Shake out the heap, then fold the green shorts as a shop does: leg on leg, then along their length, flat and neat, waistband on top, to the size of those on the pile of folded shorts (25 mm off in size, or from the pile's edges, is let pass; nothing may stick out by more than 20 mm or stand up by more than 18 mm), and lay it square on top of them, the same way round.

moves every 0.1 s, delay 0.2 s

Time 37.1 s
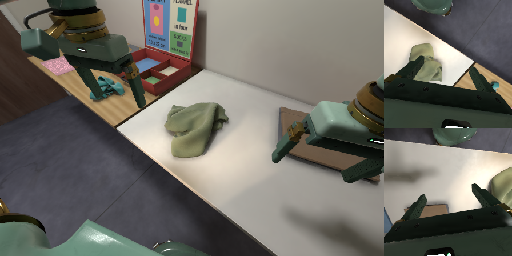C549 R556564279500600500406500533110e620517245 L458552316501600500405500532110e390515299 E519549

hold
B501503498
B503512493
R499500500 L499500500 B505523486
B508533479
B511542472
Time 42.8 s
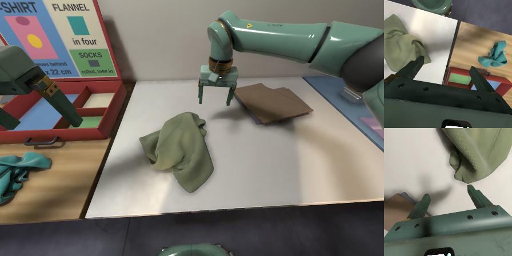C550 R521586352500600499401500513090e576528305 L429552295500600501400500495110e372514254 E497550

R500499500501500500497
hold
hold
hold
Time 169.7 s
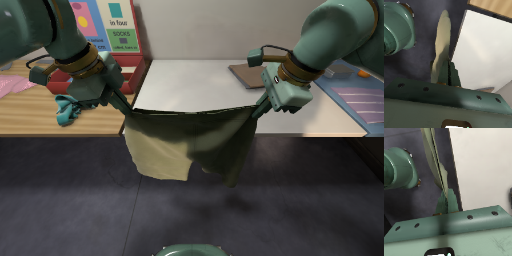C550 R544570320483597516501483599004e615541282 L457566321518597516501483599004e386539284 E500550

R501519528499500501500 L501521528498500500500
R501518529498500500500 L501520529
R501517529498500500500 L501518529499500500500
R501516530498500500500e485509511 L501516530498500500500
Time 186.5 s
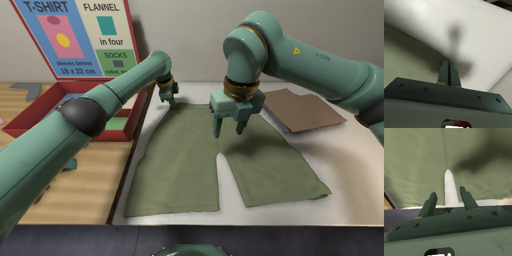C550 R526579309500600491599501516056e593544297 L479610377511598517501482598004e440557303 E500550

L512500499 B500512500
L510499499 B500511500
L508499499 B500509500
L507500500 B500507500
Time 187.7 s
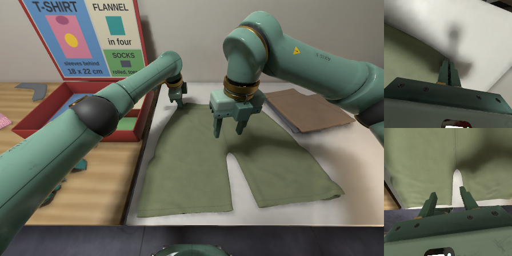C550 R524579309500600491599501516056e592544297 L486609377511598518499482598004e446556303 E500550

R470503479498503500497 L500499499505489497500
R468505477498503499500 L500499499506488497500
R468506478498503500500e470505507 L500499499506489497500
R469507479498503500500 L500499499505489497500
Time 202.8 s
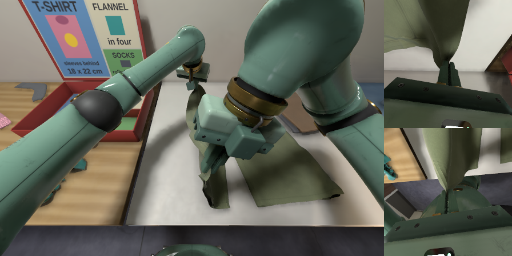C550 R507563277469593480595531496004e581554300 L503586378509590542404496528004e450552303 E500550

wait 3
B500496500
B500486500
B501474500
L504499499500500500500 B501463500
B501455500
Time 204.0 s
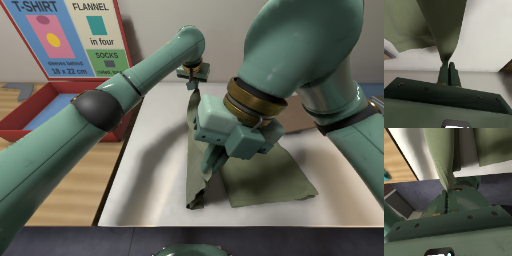C550 R507563277469593480595531496004e585554300 L503586378509590542404497528004e454552304 E500550

B501448500
B501454500
B501464499
B501475500
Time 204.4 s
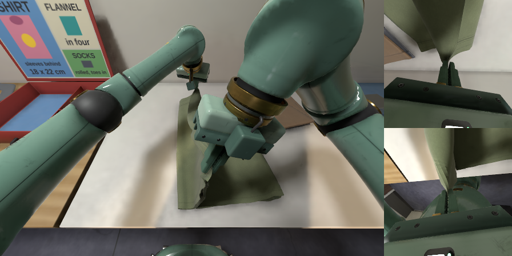C550 R507563277469593481595531496004e583554300 L503586378509590542404496528004e452552303 E500550

B500488500
hold
hold
hold
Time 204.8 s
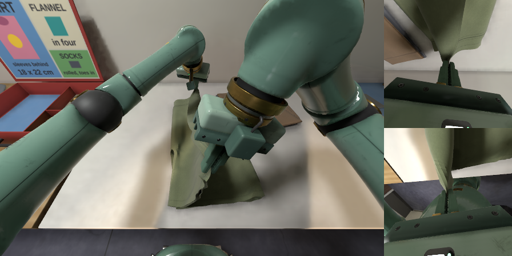C550 R507563277469593480595531496004e581554300 L503586378509590542404496528004e450552303 E500550

hold
hold
hold
hold
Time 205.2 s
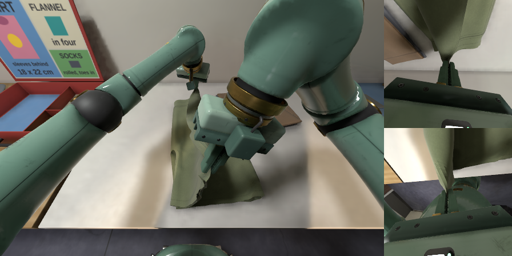C550 R507563277469593480595531496004e581554300 L503586378509590542404497528004e450552303 E500550

hold
hold
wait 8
R504504500500500501500 L501500500501498498500
R508508500501500502500 L503502500501495496500
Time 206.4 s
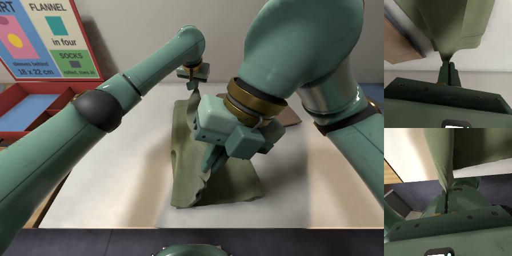C550 R507563277469593480595531496004e581554300 L503586378509590542404497528004e451552303 E500550

R513513501501499503500 L505504501501492495500
R516517501501499504500 L505505501501489493500
R517519501501499504500 L506506501501488492500
R517519501502499504500 L506506501502489492500
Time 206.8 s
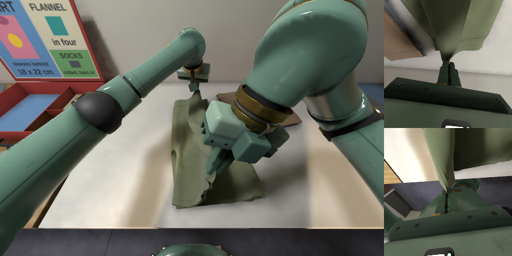C550 R512568277466592481594534497004e590560295 L505587378511589544402502519004e451554303 E500550

R517519502502500504500 L506506501502489493500
R517519502501500504500 L505507501502489493500
R517519501501499503500 L506508502502489492500
R516519501502499503500 L505508502502489492500
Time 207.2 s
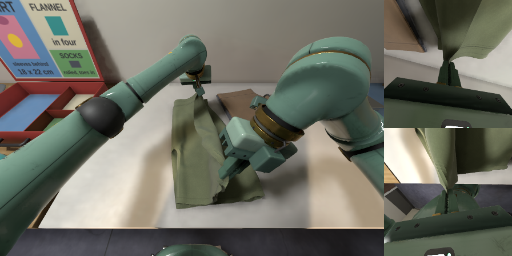C550 R519577278460590483591541499004e603568285 L507590379513587548401513502004e451557302 E500550

R516519501502499504500 L505508501502489492500
R517520501501499504500 L506508501502489492500
R516520501501500504500 L506509502501489493500
R515519502502500504500 L505509502501490493500
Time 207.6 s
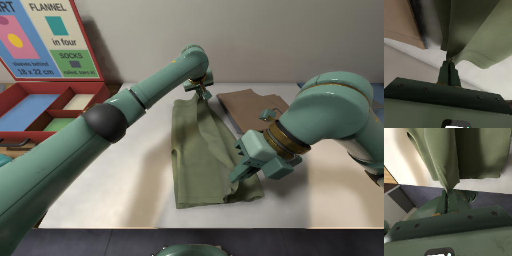C550 R526585279455588484589546501004e614573272 L510594380514584552404525486004e451561301 E500550

R516519501502500504500 L505509501502491493500
R516520501502500504500e518503466 L505511501502491494500
R515520501502500504500 L505512501501491494500
R515520502502500504500 L505512502501491494500
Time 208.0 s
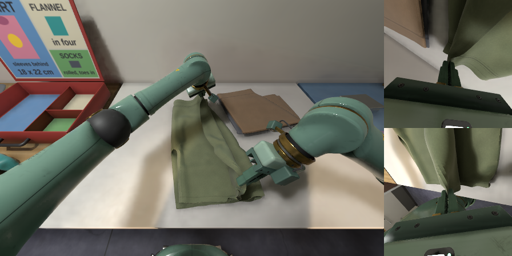C550 R534594280450585486586551503004e623574257 L512599381515582556411536472004e453564300 E500550

R515520502502500504500 L505512502502491493500
R514520501502500503495 L505512501502492494500
R512516501501500503500 L503510501501493495500
R509511501 L502507501501495496500
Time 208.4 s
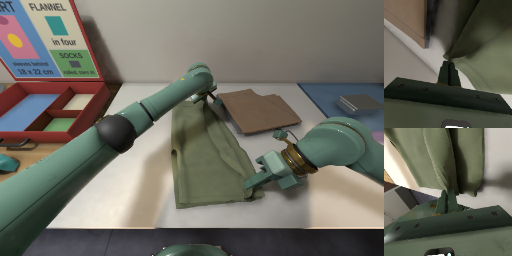C550 R540604281445582489583556504003e629572245 L514604382515579559419544461004e455567298 E500550

R504506500 L502504500
R501502500501500500500
R500500499
hold
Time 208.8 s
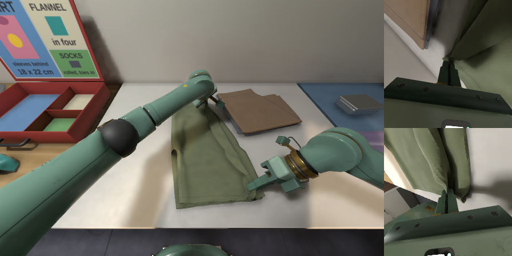C550 R544608281443581489581558505003e631570241 L515607382515578561424548457004e456568298 E500550

hold
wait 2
L500499500500499500500
hold
hold
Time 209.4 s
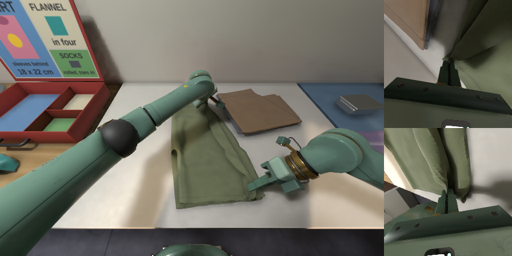C550 R544608281443581490581558505003e631570241 L515607382515578561424548457004e456568298 E500550

hold
R500499500500500500510 L500499499500500500510
hold
L500500500
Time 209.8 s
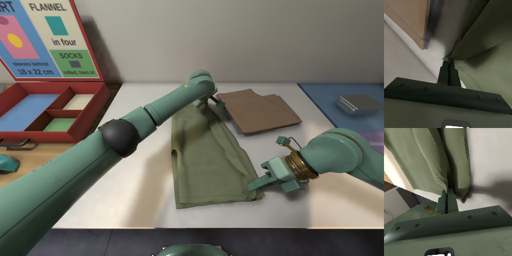C550 R544608281443581490581558505003e631570241 L515607382514578561424548456005e456568298 E500550

hold
hold
hold
hold
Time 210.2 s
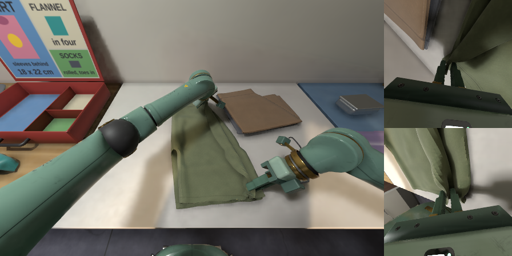C550 R544608281443581490581558505013e631570241 L516607382514578561424548456014e457568298 E500550

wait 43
R499499499500499499514 L500499499500500500514
R499499499500499496500 L500498499
R500498500500499492520 L500498500500500500513
R501498500500499488500 L499498500
R505499500500498486505 L501498500500501501505
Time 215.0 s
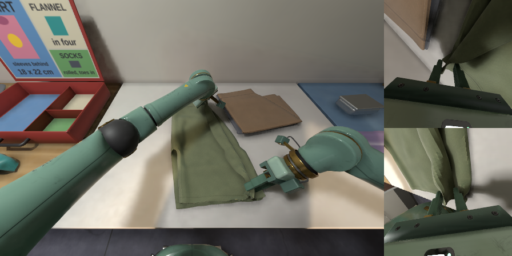C550 R543608281448585489585553506035e630571245 L516607382514578561424548456028e457568298 E500550

R511499500500498486500 L505498501501503502500
R520500501500498487500 L510498503502504503500
R529501501500498487500 L513499504502504503500
R531498502500498490500 L513495503502506504500
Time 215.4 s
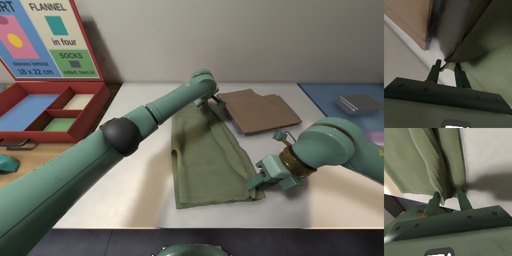C550 R549607281467593488593534509040e628569252 L518606383514578561421546460033e459566298 E500550

R527493502500498495500 L509487500502508506500
R523487502500498499500 L506479497501509507500
R520483502501498500500 L504474496500509507500e500485504
R518483503501497500500 L502474494499509507500e498485505
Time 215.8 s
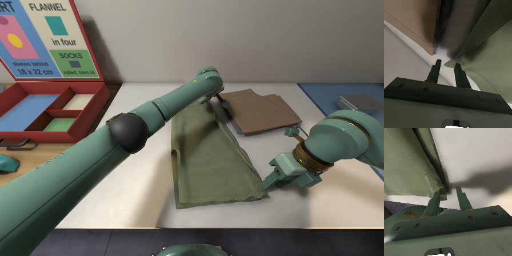C550 R561605282475596487596526511040e633561248 L522602383515577562414540470033e464562298 E500550

R515485504501497500500 L500477493498509507500
R513486505502497500500 L497481492498510508500
R513487505502496500500 L493482491497510508500
R513487504502496500500 L490483490497510507500
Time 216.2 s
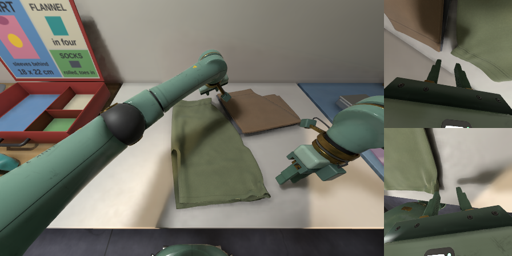C550 R568598284476596488595526516040e635554244 L522592381514580558406530482033e462557300 E500550

R512487504502497500500 L487483489497510507500
R511487505502497500500 L484484487497509507500
R510487505501497501500 L481485486497509507500
R509488505502497501500 L478487486496510508500
